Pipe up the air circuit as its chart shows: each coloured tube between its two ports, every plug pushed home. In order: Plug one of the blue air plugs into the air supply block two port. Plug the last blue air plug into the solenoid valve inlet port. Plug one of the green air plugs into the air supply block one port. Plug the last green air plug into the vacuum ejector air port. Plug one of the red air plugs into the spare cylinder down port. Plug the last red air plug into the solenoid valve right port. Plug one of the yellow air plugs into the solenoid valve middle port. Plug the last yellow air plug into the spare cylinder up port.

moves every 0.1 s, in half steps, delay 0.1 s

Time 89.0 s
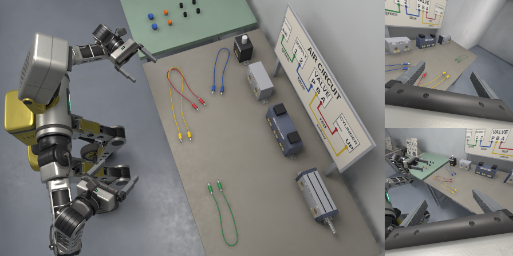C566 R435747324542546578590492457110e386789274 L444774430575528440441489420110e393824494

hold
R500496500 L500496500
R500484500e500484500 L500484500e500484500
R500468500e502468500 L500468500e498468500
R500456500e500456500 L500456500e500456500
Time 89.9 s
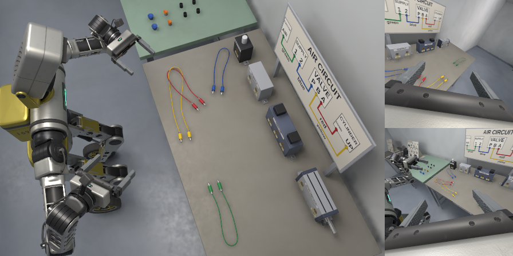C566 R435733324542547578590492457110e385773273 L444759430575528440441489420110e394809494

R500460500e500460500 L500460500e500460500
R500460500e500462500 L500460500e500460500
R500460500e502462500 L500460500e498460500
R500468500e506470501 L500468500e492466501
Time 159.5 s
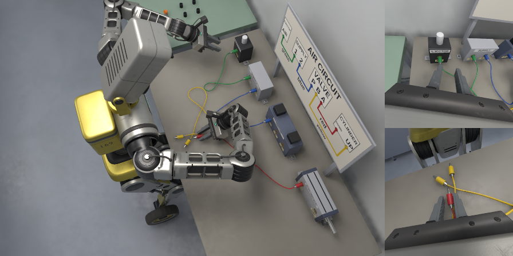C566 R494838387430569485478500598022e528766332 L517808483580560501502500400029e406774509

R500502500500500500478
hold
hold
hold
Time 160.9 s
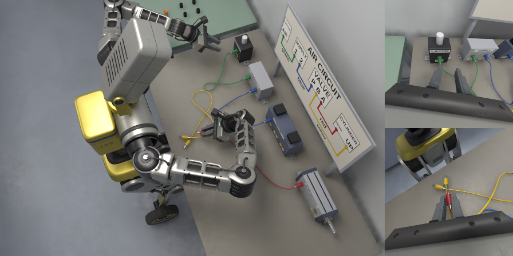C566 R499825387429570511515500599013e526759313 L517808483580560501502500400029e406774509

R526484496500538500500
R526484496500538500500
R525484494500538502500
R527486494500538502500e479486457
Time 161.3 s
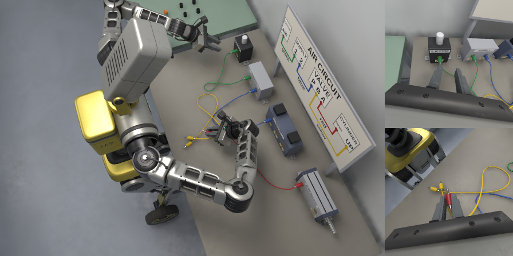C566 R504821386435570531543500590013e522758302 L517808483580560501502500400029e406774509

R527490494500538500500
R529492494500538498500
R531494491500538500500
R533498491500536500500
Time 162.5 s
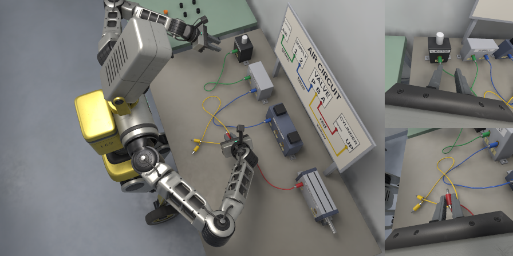C566 R525819380482569570597500525013e507756280 L517808483580560501502500400029e406773509

R534500487500538500500
R534500487500538500500
R534500487500538500500e483506484
R534500487500538500500e483510484
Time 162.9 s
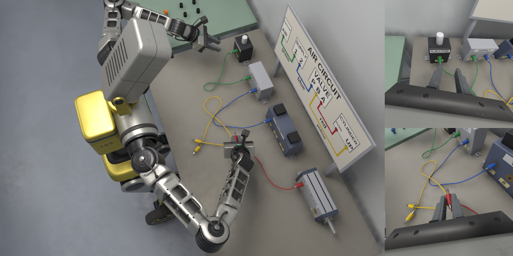C566 R533819378503569572600499496013e503756276 L517808483580560501502500400029e406773509

R536500484500538500500e486510486
R534498485500538500500
R534500483500540500500
R534500483500540500500
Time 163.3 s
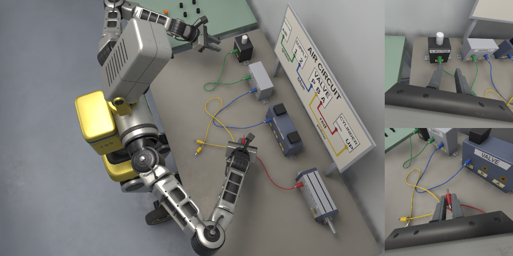C566 R540819374524569568595499468013e500757274 L517808483580560501502500400029e406774509

R536500482500538500500
R536500482500538500500
R534500483500540500500
R534502485502540500500
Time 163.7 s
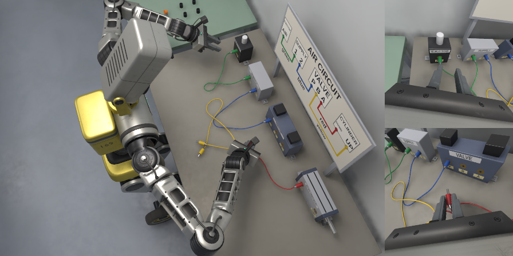C566 R548819371542569559581499442013e501759274 L517808483580560501502500400029e406774509

R536506486502538500500
R537510490500538500500
R540516496500540500500
R541522502500538500500
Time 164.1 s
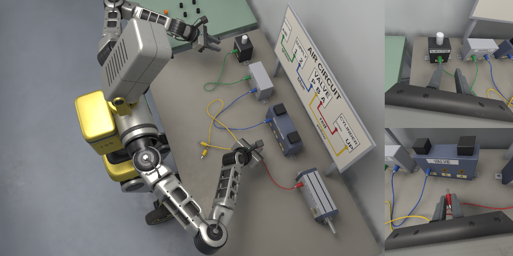C566 R556821368558569544561500421013e506762279 L517808483580560501502500400029e406774509

R539526506500536500500e543510546
R539524506500534498500
R540518508500526498500
R538514510500518500500
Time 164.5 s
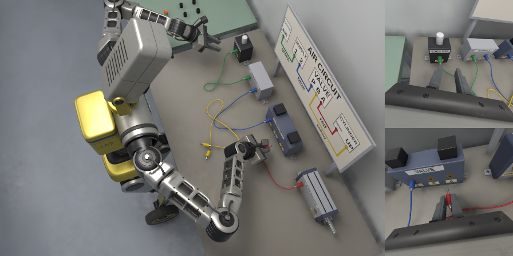C566 R565826369568568528538500408013e514764289 L517808483580560501502500400029e406774509

R532508509
R523504507
R513500504
hold
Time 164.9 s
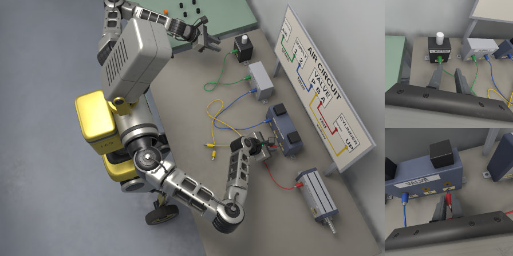C566 R571827371569568524533500406013e517765292 L517808483580560501502500400029e406774509

hold
hold
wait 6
R504500499
R510500500
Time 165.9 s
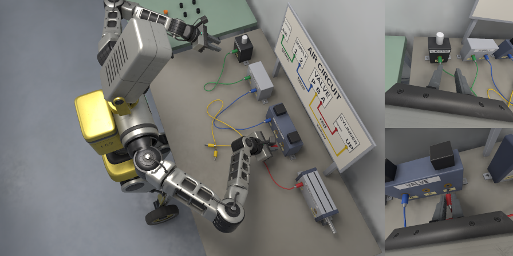C566 R571827371569568524533500406013e517765292 L517808483580560501502500400029e406774509

R512500502
R514500502
R513500504
R511500504
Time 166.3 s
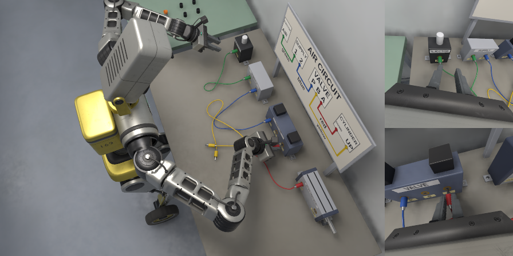C566 R574827372569568524533500406013e517765293 L517808483580560501502500400029e406774509

R507500503
R504500501
hold
hold
R509500503
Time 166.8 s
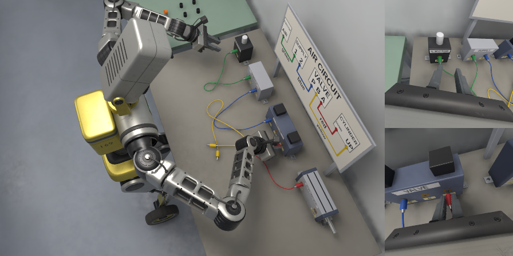C566 R575827372569569524533500406013e517765294 L517808483580560501502500400029e406774509

R515500506
R519500507
R519500507
R526500508
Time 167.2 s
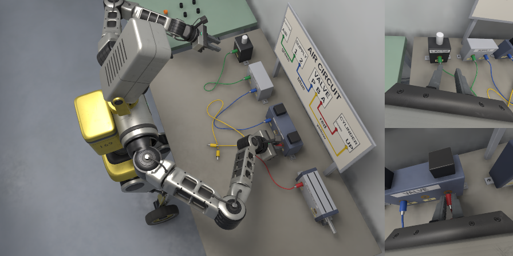C566 R576827372568570524533500406014e518765295 L517807483580560501502500400029e406774509

R530498510
hold
hold
R510498502
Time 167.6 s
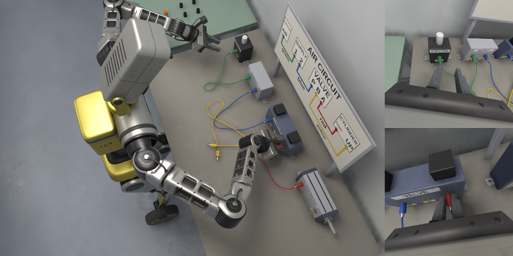C566 R577827373567570523533500406014e519765296 L517807483580560501502500400029e406774509

R500498500e497498494
R498498500e500496500
hold
hold
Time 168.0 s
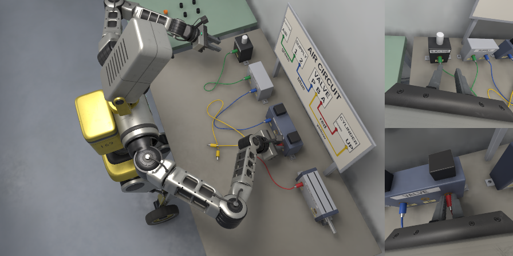C566 R577827373569569524533500406014e519765295 L517808483580560501502500400029e406774509

hold
R500500500500500500510
hold
hold
hold
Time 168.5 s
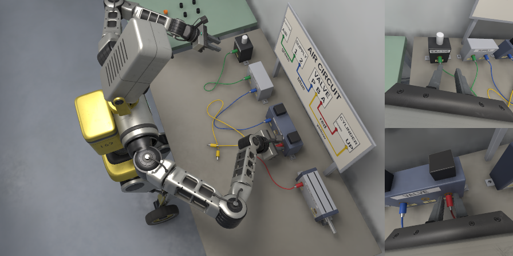C566 R577827373569569524533500406024e519765295 L517808483580560501502500400029e406774509

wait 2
R498502500
R494504499
R493504497
R493504497
hold
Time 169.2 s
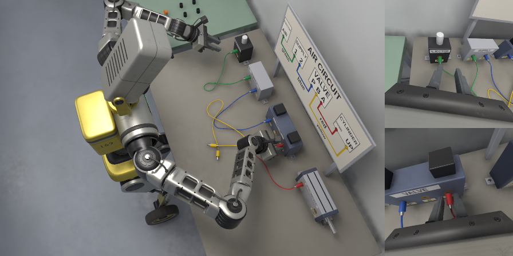C566 R576828372569569524533500406024e518765295 L517808483580560501502500400029e406774509

hold
hold
R500500500500500500476
hold
hold
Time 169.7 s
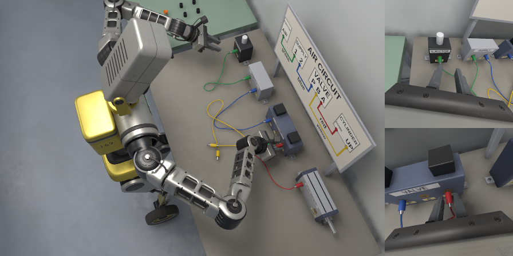C566 R575828372569569524533500406014e518765295 L517808483580560501502500400029e406774509

hold
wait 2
R509500503
R515500504
R521500507
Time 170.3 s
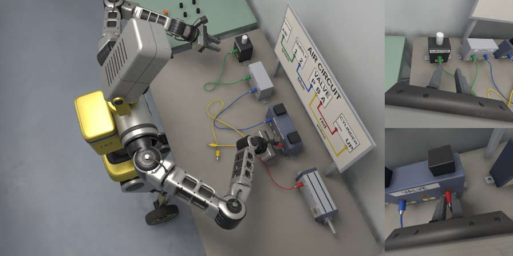C566 R576828372568569524533500406014e518765295 L517807483580560501502500400029e406774509

R528500508
R523500507
hold
R509498503
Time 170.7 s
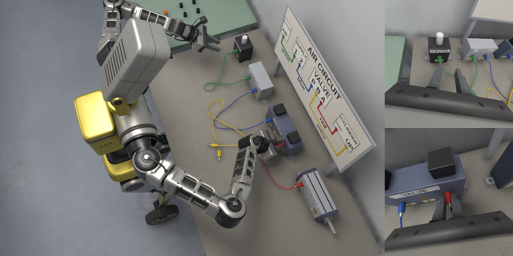C566 R577828373568570524533500406014e519765296 L517807483580560501502500400029e406774509

R500498500
R498498500
R498498500
hold
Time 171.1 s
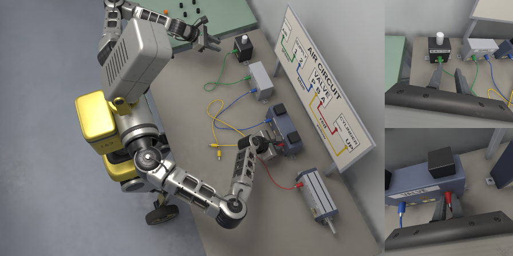C566 R577828373568569524533500406014e518765295 L517808483580560501502500400029e406774509

hold
hold
R498498500500500498516
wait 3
R498498498
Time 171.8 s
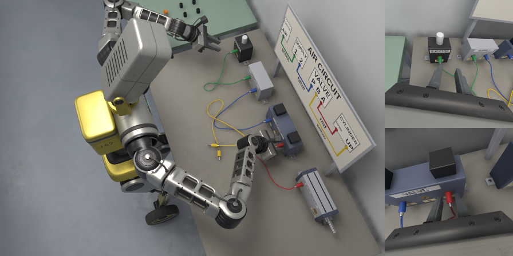C566 R576828373569568524533499406030e518766295 L517808483580560501502500400029e406774509

R489480496
R479460493500496500500
R463456494500486500500
R447466498500474500500e471480458
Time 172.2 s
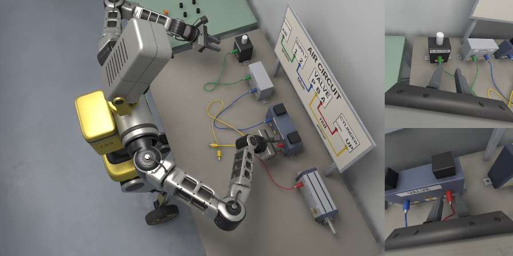C566 R573822372568568526536499407030e515763290 L517808483580560501502500400029e406774509

R442476503500466500500e467482454
R442484503500464502500e467484458
R446490504500464502500
R452494505500462500500
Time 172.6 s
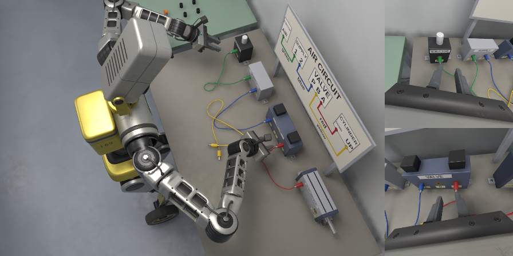C566 R560817372560569542558499418030e508759281 L517808483580560501502500400029e406774509

R460498506500462500500
R467500507500462500500
R469502509500462502500
R473504508500462502500
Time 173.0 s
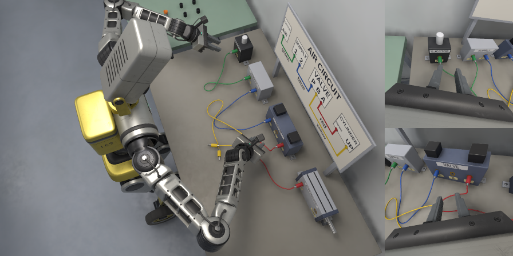C566 R552817373545569557579499438030e503758277 L517808483580560501502500400029e406774509

R473504508500462500500
R471504508500462500500
R471504508500462500500
R473504506498462500500
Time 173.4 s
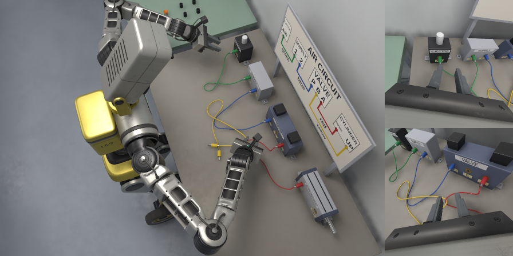C566 R545818375527569567593500463030e502757276 L517808483580560501502500400029e406774509

R471504506498462500500
R469502507500462500500
R469502507502462500500e507500509
R471502506500462500500e511500508
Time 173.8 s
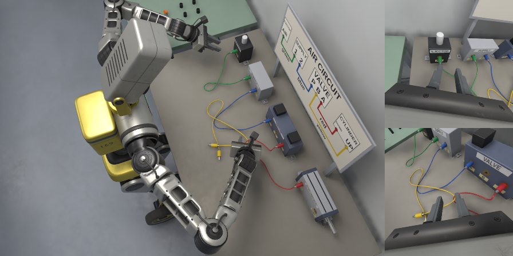C566 R539818376507569572599500490030e503757277 L517808483580560501502500400029e406774509

R472504504500462500500
R470504503500462500500
R470504503500462500500
R470504504500462500500
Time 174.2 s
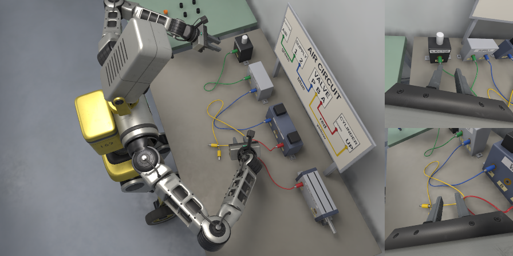C566 R533819377487569571598500518030e506759279 L517808483580560501502500400029e406774509

R470504504500462500500
R472504502500462500500
R470506501498462500500
R468508501500464500500
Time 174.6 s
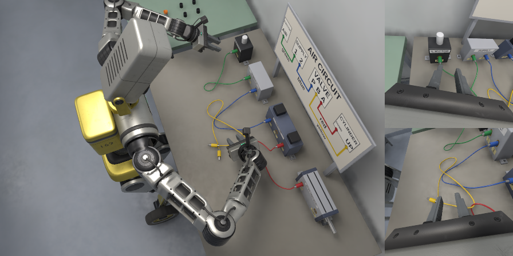C566 R526820378467569564589500546030e511760284 L517808483580560501502500400029e406774509

R465514499500464500500
R465520499500462500500e522500527
R465522499500464500500e523502531
R467522499498468500500
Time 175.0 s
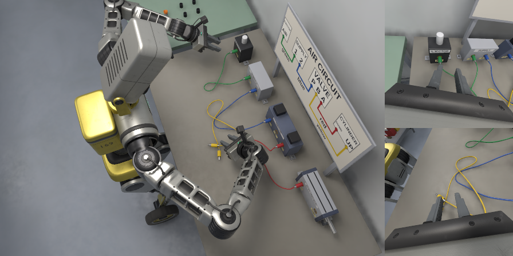C566 R519823378450569552572500569030e515761290 L517808483580560501502500400029e406774509

R469520499498472500500
R475518498500478500500
R484512498500486500500
R490506500500490500500
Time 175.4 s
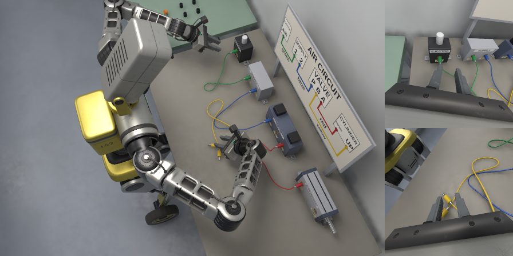C566 R513828377441569542558500582030e518763294 L517808483580560501502500400029e406774509

R496504501
R500502500
hold
hold
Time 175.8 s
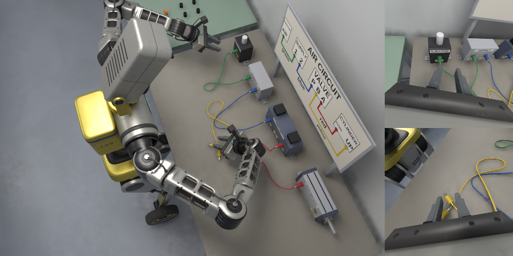C566 R512828377440569540555500583030e518763294 L517808483580560501502500400029e406774509

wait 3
R496510501495498493500
R494522501492496487500
R492530503492496487500
R492534503492496489500
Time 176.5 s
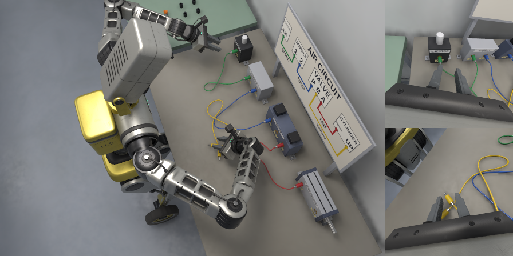C566 R511831378444574536554500584030e519763296 L517808483580560501502500400029e406774509

R494532501495498493500
R496524503
R496512503
R500504500
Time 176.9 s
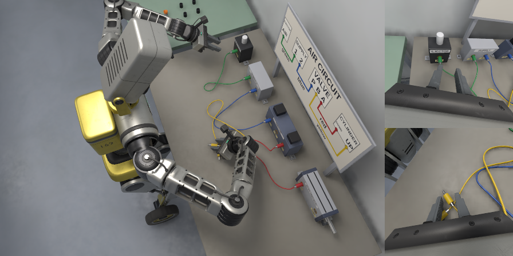C566 R510838378446578533553500585030e520764298 L517808483580560501502500400029e406774509

hold
R500500500500500500470
hold
hold
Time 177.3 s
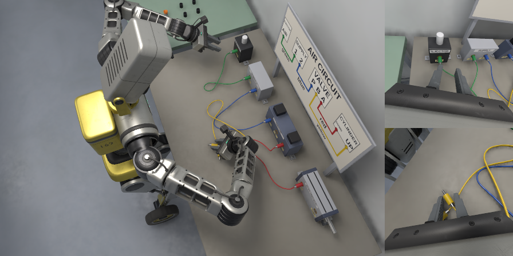C566 R510838378446578533553500585014e520764298 L517808483580560501502500400029e406774509

hold
hold
hold
hold
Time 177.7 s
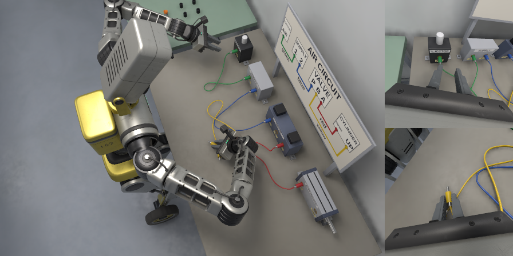C566 R510838378446578533553500585014e520764298 L517808483580560501502500400029e406774509

R502484502500508500500
R507468503500518500500
R511456504502526500500
R515454504502532502500
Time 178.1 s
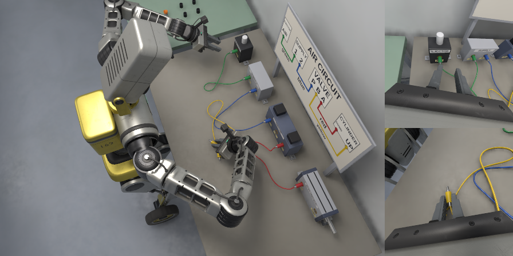C566 R511833379450578538560500580014e518762293 L517808483580560501502500400029e406774509

R519466505500536502500e481480470
R523478507500538502500e484484476
R525486506502538500500e485492478
R527490506502538500500e483496480
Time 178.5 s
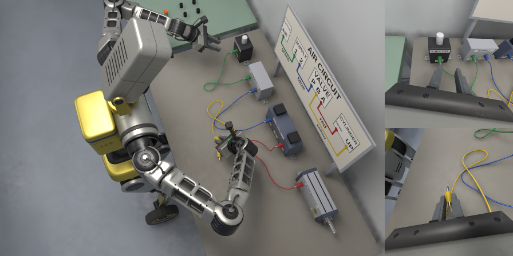C566 R515826380461577551580500560014e514759287 L517808483580560501502500400029e406774509

R527490504502536500500e485496484
R529490504502536500500e485492484
R529490506502538500500
R529490504500538500500
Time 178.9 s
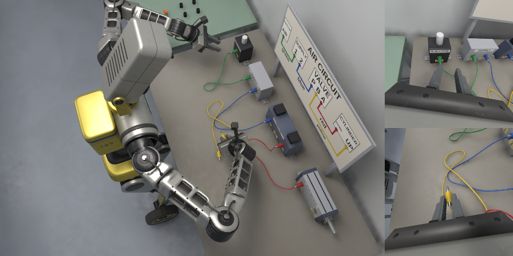C566 R521824381477576561593499536014e510757284 L517808483580560501502500400029e406774509

R527492504500538500500
R529492504502538502500
R531492501502538502500
R529494502500536500500
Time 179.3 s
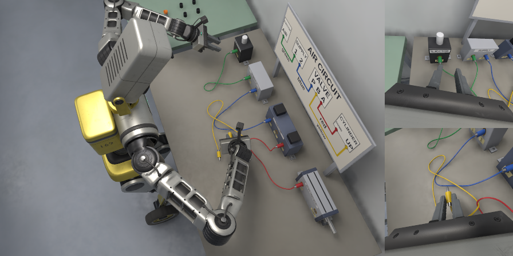C566 R528822382495576565600500507014e509755282 L517808483580560501502500400029e406774509

R529496502500536498500
R531498501502538500500
R533500501502538500500
R531502501502538500500
